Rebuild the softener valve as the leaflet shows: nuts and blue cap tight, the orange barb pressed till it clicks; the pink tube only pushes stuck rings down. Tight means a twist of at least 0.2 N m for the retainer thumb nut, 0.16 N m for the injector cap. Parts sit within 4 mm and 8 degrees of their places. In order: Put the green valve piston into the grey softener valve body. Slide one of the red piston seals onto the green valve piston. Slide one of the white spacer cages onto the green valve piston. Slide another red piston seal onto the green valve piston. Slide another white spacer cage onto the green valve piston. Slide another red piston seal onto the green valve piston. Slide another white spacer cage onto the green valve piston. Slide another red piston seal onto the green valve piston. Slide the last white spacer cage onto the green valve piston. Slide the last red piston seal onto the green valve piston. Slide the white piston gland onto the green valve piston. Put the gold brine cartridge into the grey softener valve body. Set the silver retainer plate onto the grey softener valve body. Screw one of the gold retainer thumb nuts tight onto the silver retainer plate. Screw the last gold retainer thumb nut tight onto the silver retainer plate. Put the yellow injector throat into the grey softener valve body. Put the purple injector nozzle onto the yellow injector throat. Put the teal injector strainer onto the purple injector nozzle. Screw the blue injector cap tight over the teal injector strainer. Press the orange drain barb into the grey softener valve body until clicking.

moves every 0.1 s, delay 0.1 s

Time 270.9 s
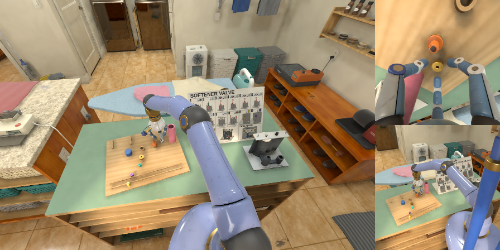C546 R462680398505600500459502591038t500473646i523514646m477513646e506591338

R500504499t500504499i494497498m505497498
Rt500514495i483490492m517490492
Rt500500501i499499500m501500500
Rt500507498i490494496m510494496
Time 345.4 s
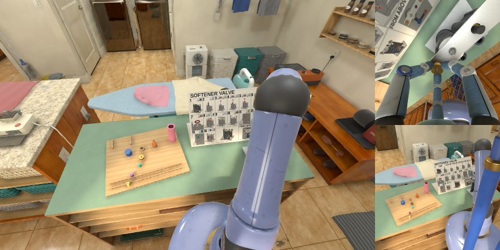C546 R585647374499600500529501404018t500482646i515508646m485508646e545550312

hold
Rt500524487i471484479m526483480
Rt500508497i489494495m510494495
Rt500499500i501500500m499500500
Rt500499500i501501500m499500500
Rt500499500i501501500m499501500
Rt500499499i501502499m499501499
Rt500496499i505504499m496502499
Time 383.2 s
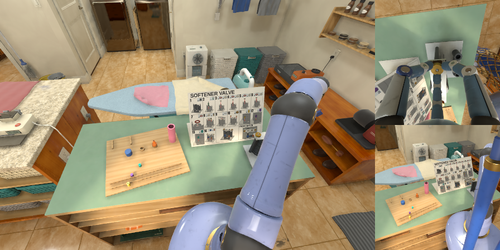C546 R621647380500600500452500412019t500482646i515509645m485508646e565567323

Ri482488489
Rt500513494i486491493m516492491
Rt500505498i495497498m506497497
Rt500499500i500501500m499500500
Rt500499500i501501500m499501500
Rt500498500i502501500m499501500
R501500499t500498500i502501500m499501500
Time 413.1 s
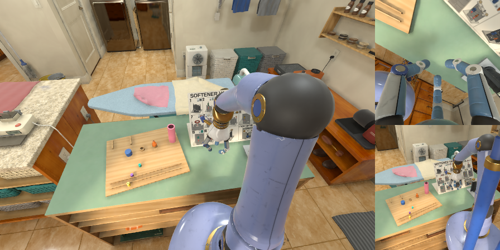C546 R526650356500600500595500531036t500474647i523513646m478513647e535538292

R437511484500480501500
R437511484500481501500
R436511484500481501500e486506511
R437511484500482501500
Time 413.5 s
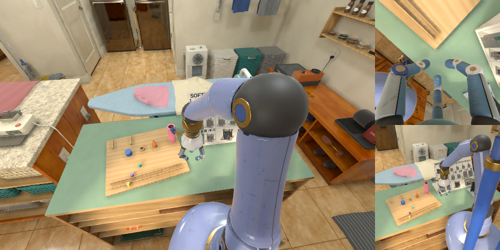C546 R498655349501600500582499558036t500474647i523513646m478513647e528539294

R438511485500483501500
R437511485500484501500
R436512484500486501500
R437512484500488501500
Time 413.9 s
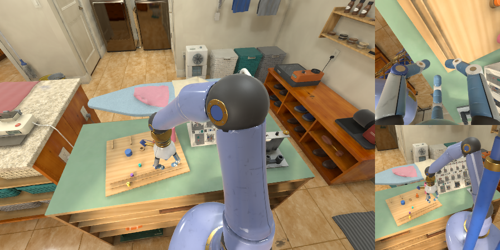C546 R471659342501600500566500575036t500474647i523513646m478513647e517544301

R437511484500489501500
R437511484500491501500
R440513485500494501500
R446515487500496501500e466524509
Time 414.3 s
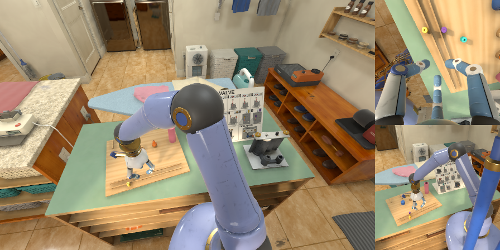C546 R444665335501600500555500583036t500474647i523513646m478513647e501552306

R461518491e473521508
R477518495e482516506
R490512498
R498504500501500501500
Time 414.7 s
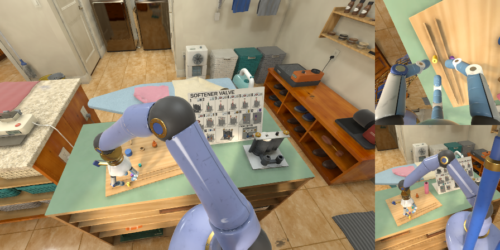C546 R432672331501600499554500584036t500474647i523513646m478513647e492560308

hold
hold
hold
hold
R500510497t500505500i496498500m505497500
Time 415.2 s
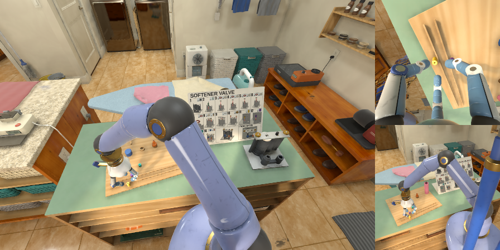C546 R432672332500600500554500584036t500474647i523513646m478513647e492560308

R501519494
R501518496t500505500
R500511498t500501500i499499500m502499499
R500505500t500506498i493496497m508495496
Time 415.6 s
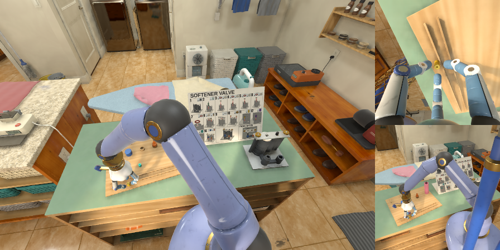C546 R432677330500600500554500584027t500479647i520511646m482510647e490562309

R500502500t500501500i499499500m500499500
Rt500504498i496498498m505497498
Rt500498501i501501502m496502502
Rt500501501i500500501m500500501
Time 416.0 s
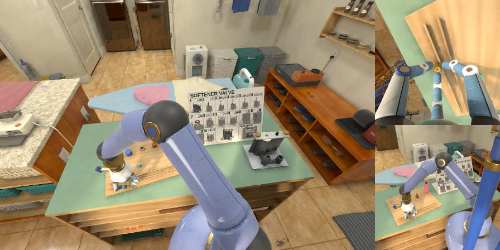C546 R432679330500600500554500584020t500482646i516510646m485508646e490563309

Rt500502501i499499501m502499501
Rt500504501i497498501
Rt500505500i496498500m504498500
Rt500505500i496498500m504498500
Rt500505500i495497500m504498501
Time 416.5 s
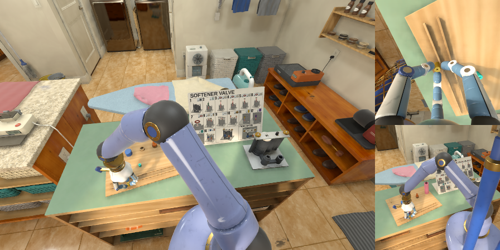C546 R432679330500600500554500584014t500486647i514508647m488507646e490563309

Rt500501500m501500500
Rt500503498i497498498m503498498
Rt500506497i493496496m508496495
Rt500507496i493496495m509495495
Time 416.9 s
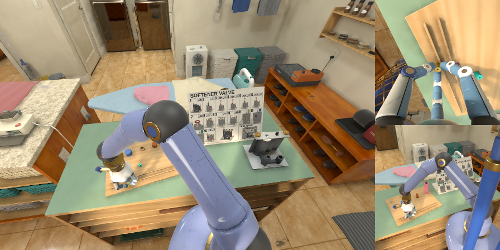C546 R432679330500600500554500584011t500487647i512507648m488507647e490562309

R500499500t500506497
R500494500m507495496
R502489501
R512485502
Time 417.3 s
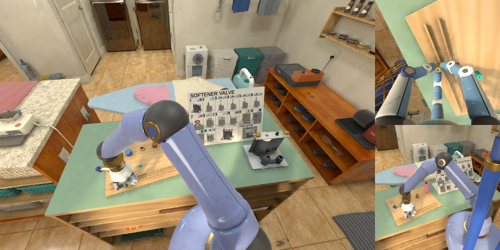C546 R432677330500600500554500584010t500488646i512507646m489506646e491561309

R524484504
R540487506499499500500
R553490509499498500500
R560492510500497500500t500506497i492496496m509495495
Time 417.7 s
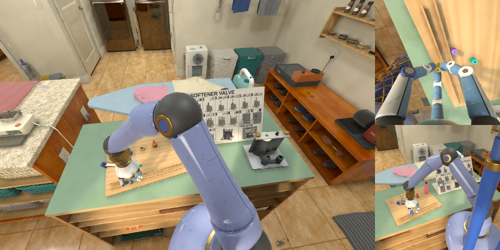C546 R442672332499600500553500585010t500488646i512507646m489506646e498555307

R562493510500497499500t500507496i491495495m510495494e539481496
R562493510499496499500t500508496i490494494m511494493
R563493511499495499500m510494494
R562493511500494499500
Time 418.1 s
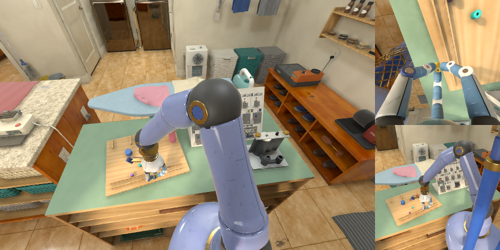C546 R472669337499600500548500588009t500488646i512507646m490506646e518545304

R562493511500494499500
R562494511500494499500
R562494511500493499500
R562493511500493499500
